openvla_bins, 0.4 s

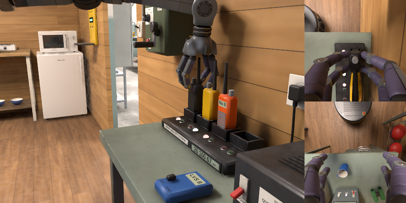R -585 -29 462, 1 97 25, 93 -10 35, 151, tips 22 -87 176, 22 87 176, -22 87 176, -22 -87 176. L 154 -56 1020, -5 92 39, 94 -9 34, 29, tips 22 24 175, 22 -25 175, -22 -24 175, -22 25 175. Camera 364, -1 -97 -25

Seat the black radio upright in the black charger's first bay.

128 128 128 128 128 128 255 128 128 128 128 128 128 128 128 128 128 128 128 128 128 127 128 128 128 24 128 128 128 128 128 128 128 128 128 128 128 128
